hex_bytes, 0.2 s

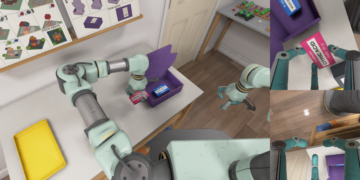R 478 671 419, -1 100 9, -99 -2 14, 44, tips 0 -30 132, 26 15 133, -26 15 132. L 28 695 484, 0 100 -1, 56 0 -83, 60, tips 0 47 146, 28 -18 144, -28 -18 144. Base. Camera 1624, 2 80 59, 100 -2 0

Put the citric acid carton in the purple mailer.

800800800800800800B05800800800800800800800800800A7D7D68087FC80E818B04800800800800800800800800800800800800
